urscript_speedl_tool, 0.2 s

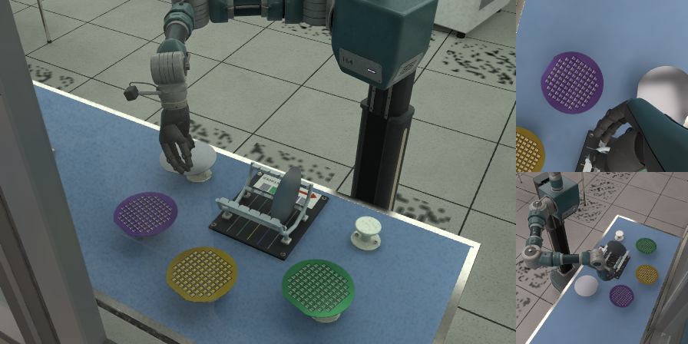R -166 819 1016, 46 60 -66, -45 79 41, 16, tips 15 31 124, 23 63 126, 6 62 125, -10 40 66, -22 39 59. Base. Camera 981, 0 64 77, 100 0 0

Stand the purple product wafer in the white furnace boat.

speedl(in_tool([0.118, 0.177, -0.109, 0.69, 0.15, 0.34]), a=5)
rq_move(212)
set_thumb([0.000, 0.000, 0.000])
set_index([0.000, 0.000, 0.000])
set_middle([0.000, 0.000, 0.000])
set_ring([0.000, 0.000, 0.000])
set_little([0.000, 0.000, 0.000])
set_base([0.000, 0.000, 0.00])
